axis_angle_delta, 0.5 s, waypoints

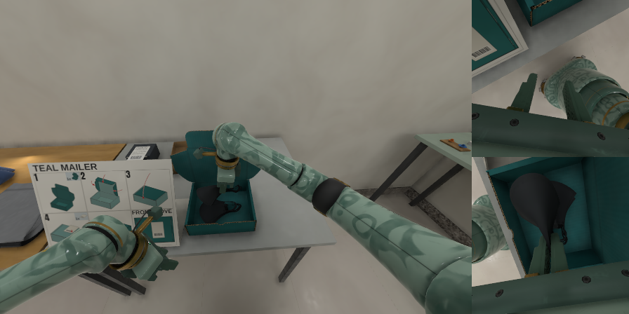R 513 -45 908, 2 14 -99, 99 -15 0, 4. L 352 134 848, 11 -29 -95, -75 -65 11, 40. Base. Head -12 40. Camera 167 -18 1339, 75 -16 -64, -21 -98 0

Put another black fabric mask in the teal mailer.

right position: 0.7 -0.2 -7.7; rotation: 0.23 -0.92 -0.33 0.2; gripper: 0.0
left position: 0.0 0.0 0.0
base: 0.0 0.0 0.0
